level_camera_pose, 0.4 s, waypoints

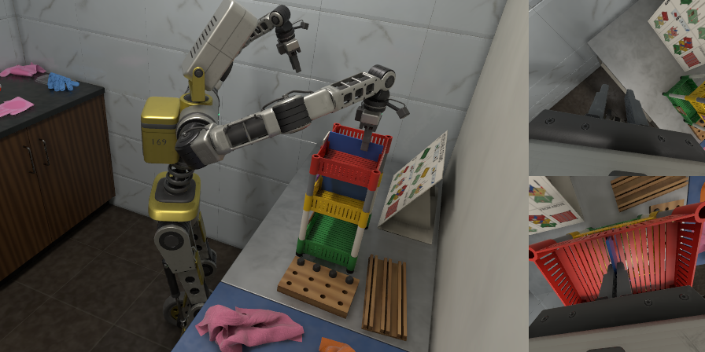R 350 559 1128, 0 100 0, -37 0 -93, 3. L 167 493 1632, 41 91 11, 26 0 -97, 30. Base. Camera 936, 4 52 85, 100 -9 0
R587640532500600500463500407003 L542623658541591511526500403030 B500500500

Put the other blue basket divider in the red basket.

R587642532500600500463500407000
